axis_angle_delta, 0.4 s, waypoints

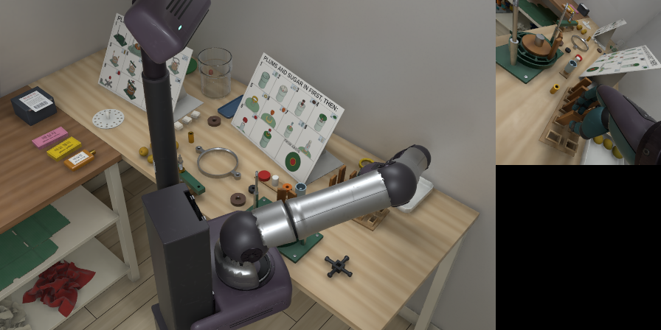R 580 213 112, 0 0 -100, -43 90 0, 20, tips 15 29 125, 24 64 125, 6 64 125, -10 40 66, -22 39 59. Base. Camera -295 -740 1391, 32 66 -68, 90 -43 1

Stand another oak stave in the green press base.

position: 0.0 0.0 -0.1; rotation: -0.62 -0.41 0.67 0.3; gripper: 1.2; thumb: 0.0 0.5 0.0; index: -0.2 -0.2 0.0; middle: -0.1 -0.4 -0.1; ring: 0.0 0.0 0.0; little: 0.0 0.0 0.0
base: 0.0 -0.1 -0.1
